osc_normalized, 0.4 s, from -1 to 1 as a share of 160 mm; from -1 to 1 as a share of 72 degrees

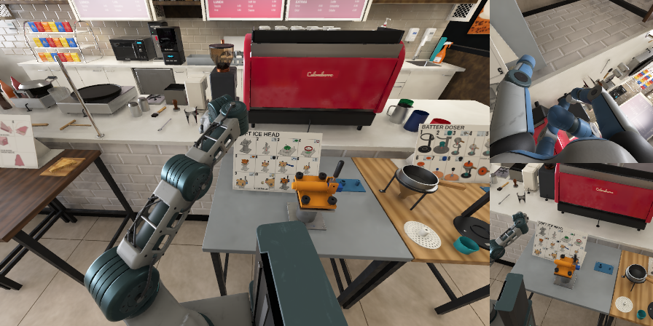R -19 -677 302, 22 -71 -67, 27 -62 74, 51, tips 0 -94 158, 13 0 159, 0 -24 98, -18 0 161. Base. Head -98 39. Camera -71 78 723, -10 -77 -64, -99 13 0

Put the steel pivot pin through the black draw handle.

[0.000, 0.000, 0.000, 0.000, 0.000, 0.000, 0.37, 0.000, 0.000, 0.000, 0.000, 0.000, 0.000, 0.000, 0.000, 0.000, 0.000, 0.000, 0.000, 0.524, 0.000, -0.001, 0.000, 0.000]
